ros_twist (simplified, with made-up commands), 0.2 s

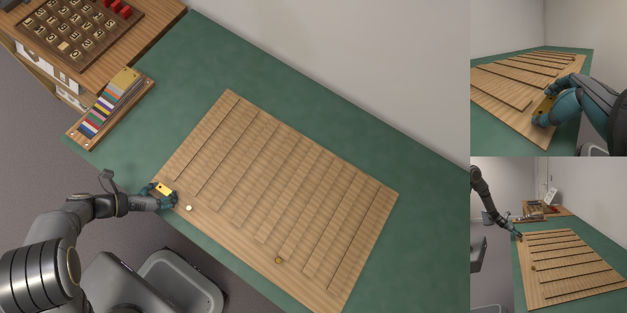R 397 156 873, 72 3 -69, 14 -98 11, 50, tips 13 7 105, 18 67 106, 3 73 106. Base. Camera 333 -97 1702, 30 17 -94, 58 -81 4

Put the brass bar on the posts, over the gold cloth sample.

twist: {linear: {x: 0.000, y: 0.000, z: 0.000}, angular: {x: 0.00, y: 0.00, z: 0.00}}
gripper: {position: 0.037}
thumb: {thumb_x: 0.001, thumb_y: -0.015, thumb_z: 0.000}
index: {index_x: 0.000, index_y: 0.031, index_z: 0.000}
middle: {middle_x: 0.004, middle_y: 0.040, middle_z: -0.003}
cmd_vel: {linear: {x: 0.000, y: 0.000}, angular: {z: 0.00}}
